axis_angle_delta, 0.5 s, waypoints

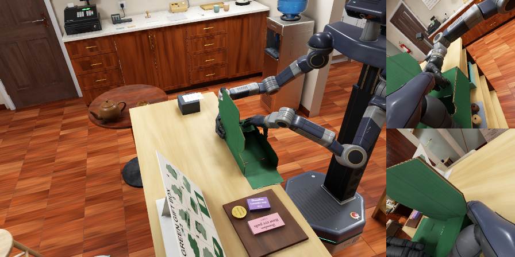R 598 -165 67, -21 96 -19, 96 16 -22, 96, tips 15 -9 123, 21 96 127, 4 107 125, -12 107 122, -28 105 102. L 504 -81 64, 5 -22 -97, -23 95 -23, 96, tips 15 13 123, 21 -106 124, 4 -107 125, -13 -107 122, -28 -104 102. Base. Camera 1141 833 914, -26 -76 -60, -93 37 -7

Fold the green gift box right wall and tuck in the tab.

right position: 0.0 0.0 -0.3; rotation: -0.24 -0.62 0.75 0.2; gripper: 9.4; thumb: -0.4 0.2 0.0; index: -0.1 0.0 0.0; middle: 0.0 0.0 0.0; ring: 0.0 0.0 0.0; little: 0.0 0.0 0.0
left position: 0.0 0.0 -0.1; rotation: 0.67 0.64 -0.37 0.2; gripper: 9.5; thumb: -0.2 0.0 0.0; index: 0.0 0.0 0.0; middle: 0.0 0.2 0.0
